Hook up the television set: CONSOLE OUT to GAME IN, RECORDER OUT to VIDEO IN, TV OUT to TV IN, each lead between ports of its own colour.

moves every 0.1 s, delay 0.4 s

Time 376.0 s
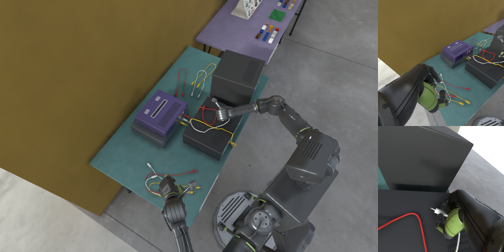C559 R559818454484595526585500553000t518535606i519556608m506545563r490542556l478541551e618755426 L486747317530590530570500429011t518472606i517434608m507457574r490460566l479460559e512736218

R513483489491487509500
R514486488490487509500
R514487487489487509500
R516489486489487508500
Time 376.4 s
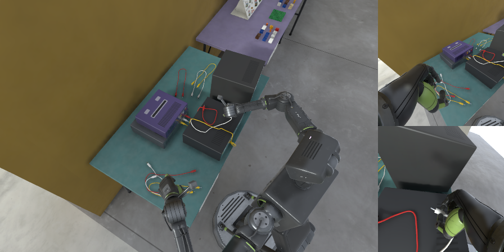C559 R562811451470594515576514564000t518535606i519556608m506545563r490542556l478541551e631751430 L486747317530590530570500429011t518472606i517434608m507457574r490460566l479460559e512736218

R517490485489487507500
R518491484489487506500
R520493482488488506500e533494494
R525500479489490504500e533493493
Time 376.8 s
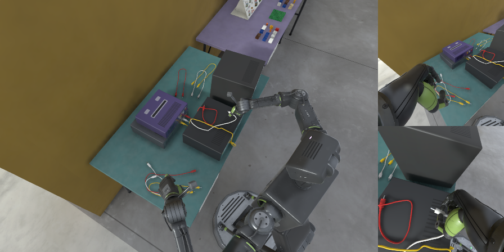C559 R567804444455589492556536575000t518535606i519556608m506545563r490542556l478541551e653748431 L486747317530590530570500429011t518472606i517434608m507457574r490460566l479460559e512736218

R529508477491494502500
R530517477494501501500
R529523477496507500500
R526526478497510499500
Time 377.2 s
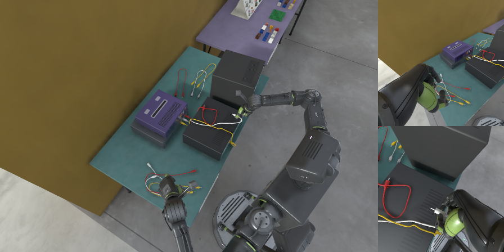C559 R575801436450581469538553576000t518535606i519556608m506545563r490542556l478541551e667746429 L486747317530590530570500429011t518472606i517434608m507457574r490460566l479460559e512736218

R523524480497510499500
R519521484497509499500
R515516487497508500500
R510509492
